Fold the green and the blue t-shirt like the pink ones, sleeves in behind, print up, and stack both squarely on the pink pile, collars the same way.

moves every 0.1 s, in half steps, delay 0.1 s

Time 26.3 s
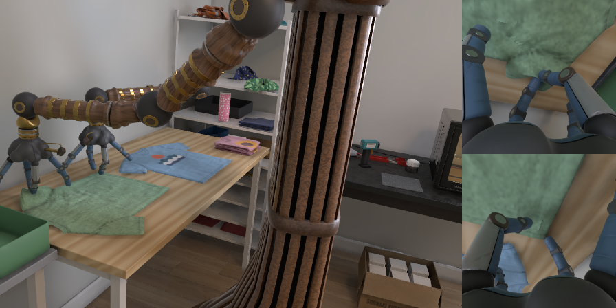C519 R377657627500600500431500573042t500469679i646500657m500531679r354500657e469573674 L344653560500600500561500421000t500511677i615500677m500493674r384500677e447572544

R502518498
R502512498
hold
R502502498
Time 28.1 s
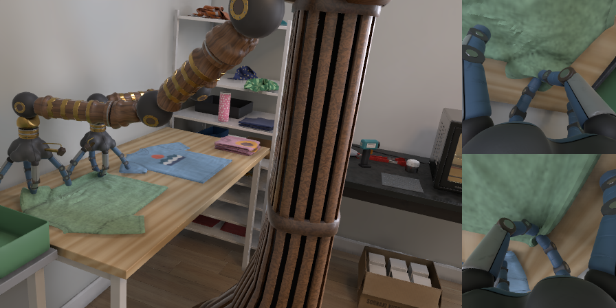C519 R379662625500600500432500573000t500486673i628500670m500505667r371500670e471575673 L344653560500600500561500421000t500511677i615500677m500493674r384500677e447572544

R506498496t500517493i492500504m500484493r509500505
R506498496t500516493i493500504m500485493
R506498494t500516492i494500503
Rt500516491i495500503r504500501
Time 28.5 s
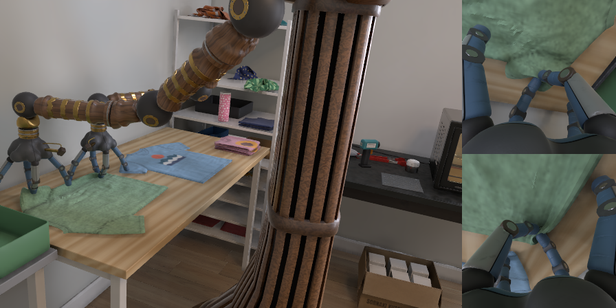C519 R379661625500600500432500573000t500487677i621500674m500506672r380500675e471575673 L344653560500600500561500421000t500511677i615500677m500493674r384500677e447572544

R504502494t500515491m500485491r503500501
Rt500517490m500481488r503500501
Rt500519488m500478485
Rt500519487m500477484
hold
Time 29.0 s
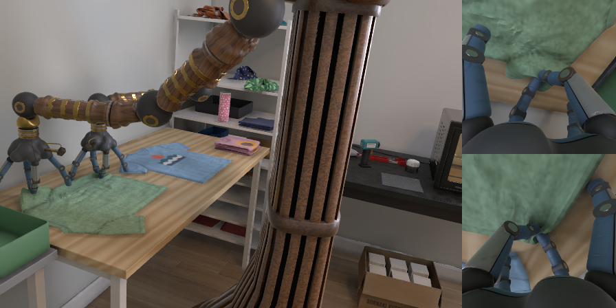C519 R380661624500600500432500573000t500489677i616500677m500507674r384500677e471575673 L344653560500600500561500421000t500511677i615500677m500493674r384500677e447572544

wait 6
R504496498 L506492496
R504490498 L512486494
R504484500m500477483 L516484492
R506478500 L516482492
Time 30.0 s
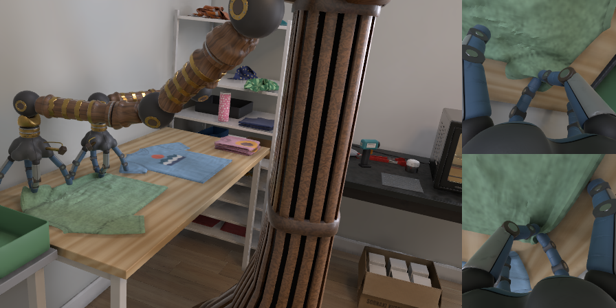C519 R380660624500600500432500573000t500488677i616500677m500507674r384500677e472575673 L345651559500600500561500421000t500511677i615500677m500493674r384500677e449573545

R506478498e494490508 L518482492
R506480498 L520482490
R508480498 L520482490
R510480496 L522482490
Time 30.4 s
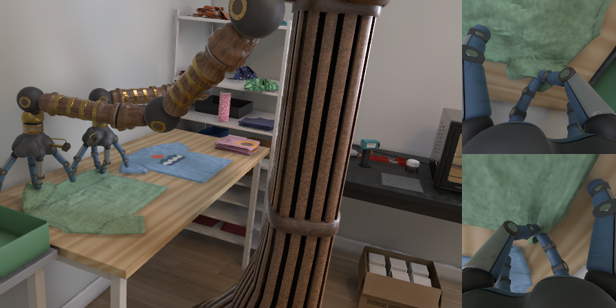C519 R381656624500600500432500573000t500488677i616500677m500507674r384500677e472574675 L349647558500600500561500421000t500511677i615500677m500493674r384500677e453576545

R512480494 L524486488
R514482494 L526488488
R516484494 L526488490
R518486492 L528490488
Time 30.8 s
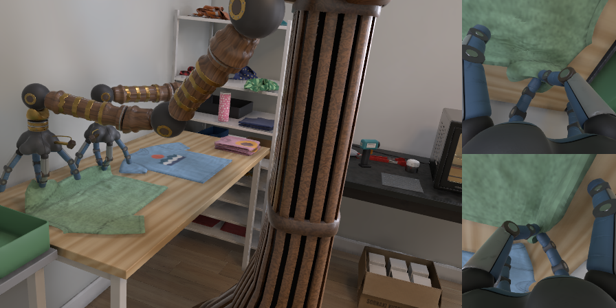C519 R383652623500600500432500573000t500488677i616500677m500507674r384500677e473574676 L353644556500600500561500421000t500511677i615500677m500493674r384500677e458579545

R520488490 L528492488
R520490492 L528494486
R520492492 L526496486
R518492492 L524496490
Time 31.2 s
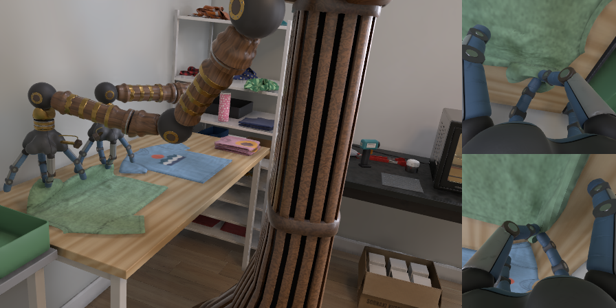C519 R388650622500600500432500573000t500488677i616500677m500507674r384500677e476575677 L360643554500600500561500421000t500511677i615500677m500493674r384500677e463583544

R516492494e502496506 L522496490e512504502
R514492494 L518496490
hold
R504498496 L504500496
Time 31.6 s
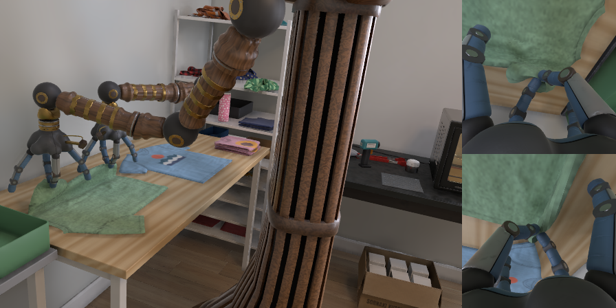C519 R391649621500600500432500573000t500488677i616500677m500507674r384500677e478575678 L364642552500600500561500421000t500511677i615500677m500493674r384500677e467586544

hold
hold
hold
hold
R508500496 L512500494
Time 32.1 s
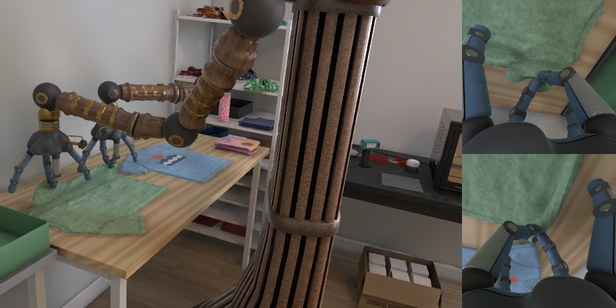C519 R391649621500600500432500573000t500488677i616500677m500507674r384500677e478575678 L364642552500600500561500421000t500511677i615500677m500493674r384500677e467586543

R514500494 L522500490
R518500492 L526502488
R518500492 L528502488
R518502492 L530504486
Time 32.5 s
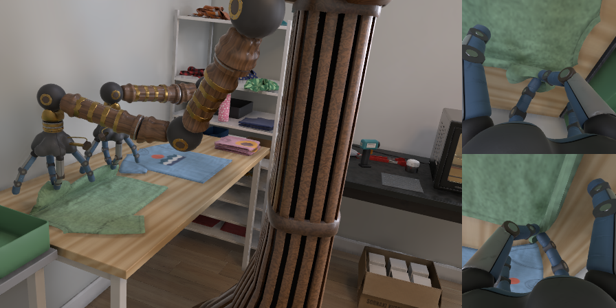C519 R394649620500600500432500573000t500488677i616500677m500507674r384500677e480576678 L368643550500600500561500421000t500511677i615500677m500493674r384500677e471588542

R518502492 L530506486
R520504490 L532508486
R520504490 L532508486
R520506490 L530512486
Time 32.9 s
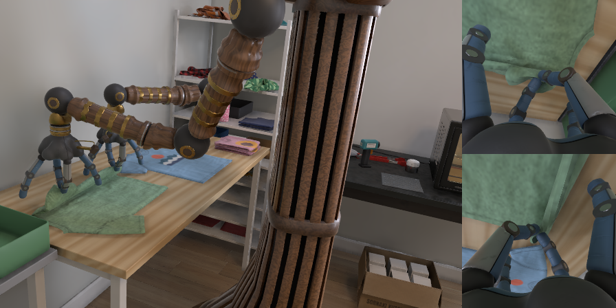C519 R397650618500600500432500573000t500488677i616500677m500507674r384500677e483577678 L375644548500600500561500421000t500511677i615500677m500493674r384500677e477593538

R520508492 L528516488
R518510492 L526520488
R516512492 L524522488e518510488
R516512492 L524522490e518510490
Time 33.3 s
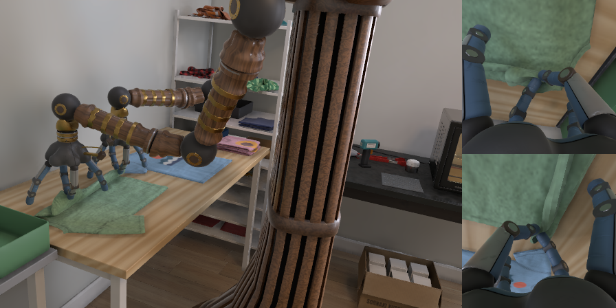C519 R401652617500600500432500573000t500488677i616500677m500507674r384500677e486579678 L381648545500600500561500421000t500511677i615500677m500493674r384500677e482597534

R514512492 L522522490
R512512494e502500500 L520522490
R512512494 L516522490
R512510494 L514520492
